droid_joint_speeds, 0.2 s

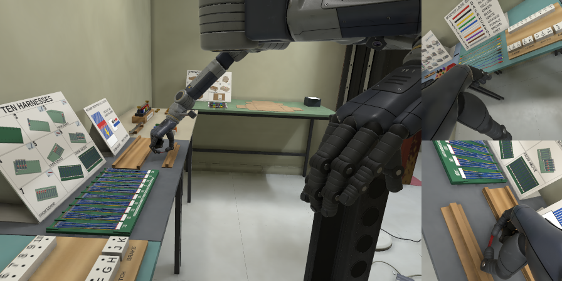R joints 92 80 -136 72 -25 23 92, 364 -501 19, 0 0 -100, 95 30 0, 12, tips 17 26 107, 18 63 108, 6 44 72, -10 40 65, -21 40 58. L joints -5 86 89 131 -55 -113 -118, 302 380 274, 0 0 -100, -100 0 0, 96, tips 15 12 123, 21 -106 124, 4 -106 125, -13 -107 122, -28 -104 102. Torso joints 651. Base. Camera 559 603 411, -33 -90 -28, -94 33 4

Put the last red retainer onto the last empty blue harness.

[-0.28, -0.06, 0.09, -0.06, -0.13, 0.30, -0.30, 0.88, 0.000, 0.000, 0.000, 0.000, 0.000, 0.000, 0.000, 0.000, 0.000, 0.000, 0.000, 0.000, 0.000, 0.000, 0.000, 0.00, 0.00, 0.00, 0.00, 0.00, 0.00, 0.00, 0.00, 0.000, 0.000, 0.000, 0.000, 0.000, 0.000, 0.000, 0.000, 0.000, 0.000, 0.000, 0.000, 0.000, 0.000, 0.000, 0.000, 0.000, 0.000, 0.00]
